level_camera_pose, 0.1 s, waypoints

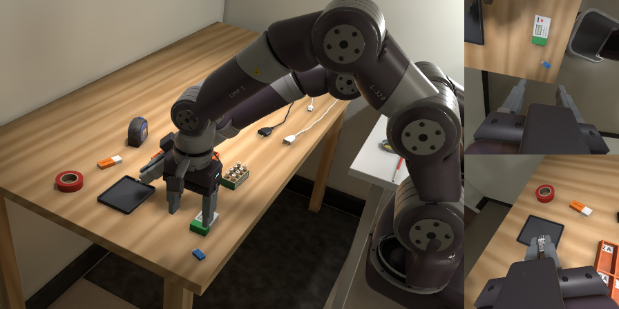R -125 670 906, -73 68 -5, -6 0 100, 14. L -14 604 709, 3 100 3, 90 -1 -43, 62. Camera 731, 6 55 83, 99 -11 0
R469667476427568495494500600014 L496651427503600503590499457062

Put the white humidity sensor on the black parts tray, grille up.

R464668476427568494492501600008 L496651427503600504590499456062
